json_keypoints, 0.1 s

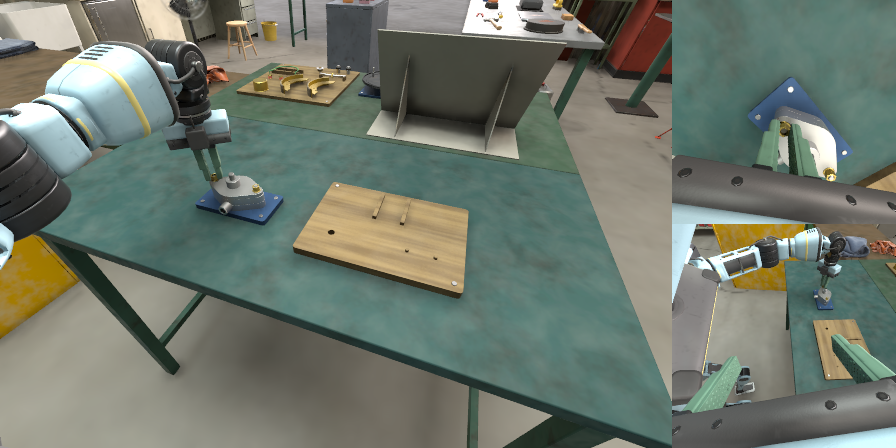R 345 -166 397, 14 81 -57, 98 -4 19, 110. L 679 387 70, 0 -1 -100, 48 -88 1, 12. Camera 207 18 423, 72 16 -68, 22 -98 0
{"right": {"points": [327.9, -262.5, 465.6, 281.6, -163.2, 384.2, 409.0, -168.3, 409.3]}, "left": {"points": [678.0, 388.2, 190.1, 686.3, 372.5, 70.3, 670.8, 400.8, 69.8]}}

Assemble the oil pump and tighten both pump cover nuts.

{"right": {"points": [327.7, -262.4, 465.6, 281.4, -163.1, 384.3, 408.8, -168.2, 409.4]}, "left": {"points": [677.5, 389.4, 190.1, 678.3, 377.6, 70.2, 678.1, 397.8, 70.0]}}
